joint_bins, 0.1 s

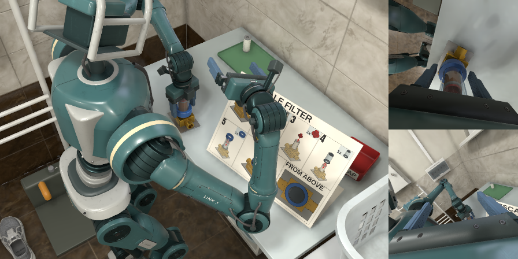R joints 45 35 15 130 -67 84 18, 323 -160 448, 21 97 -12, 91 -24 -33, 110. L joints 95 34 -110 128 -98 73 -165, 319 98 61, 1 -1 -100, 98 19 1, 74. Torso joints 426. Base. Camera -161 -798 1134, 33 56 -76, 87 -50 0

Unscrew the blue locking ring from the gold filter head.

128 128 128 128 128 128 128 255 128 128 128 128 128 128 128 172 128 128 128 128
